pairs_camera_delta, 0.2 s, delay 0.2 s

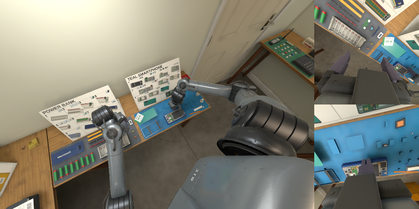R 133 26 917, 0 41 91, 89 -41 19, 2. L -219 130 664, 0 41 91, 62 -72 32, 94. Base. Head -52 66. Camera 901, 0 -41 -91

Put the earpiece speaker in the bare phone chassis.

R: position x=+33 y=-55 z=+48 rotation rx=+0.0 ry=+0.1 rz=+0.1 grip=-2 | L: position x=+0 y=+0 z=+0 rotation rx=-0.1 ry=+0.0 rz=+0.0 | base forward=+0 left=+0 turn_left=+0.0
